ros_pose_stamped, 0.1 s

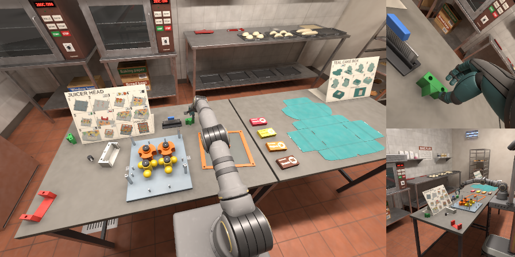R 725 5 59, 0 0 -100, 100 8 0, 27, tips 13 19 105, 18 60 105, 4 58 105. Base. Head -12 47. Camera 18 143 712, 67 -14 -73, -20 -98 0
pose: {position: {x: 0.7252, y: 0.0047, z: 0.0589}, orientation: {x: 0.680, y: 0.733, z: 0.002, w: 0.001}}
gripper: {position: 0.0272}
thumb: {thumb_x: 0.0127, thumb_y: 0.0191, thumb_z: 0.1046}
index: {index_x: 0.0179, index_y: 0.0599, index_z: 0.1050}
middle: {middle_x: 0.0038, middle_y: 0.0579, middle_z: 0.1048}
base: {forward: 0.0000, left: 0.0000, turn_left: 0.000}
head: {pan: -0.202, tilt: 0.819}

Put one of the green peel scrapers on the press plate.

pose: {position: {x: 0.7245, y: 0.0054, z: 0.0403}, orientation: {x: 0.680, y: 0.733, z: 0.002, w: 0.000}}
gripper: {position: 0.0199}
thumb: {thumb_x: 0.0127, thumb_y: 0.0241, thumb_z: 0.1046}
index: {index_x: 0.0179, index_y: 0.0559, index_z: 0.1050}
middle: {middle_x: 0.0038, middle_y: 0.0539, middle_z: 0.1048}
base: {forward: -0.0001, left: 0.0000, turn_left: 0.000}
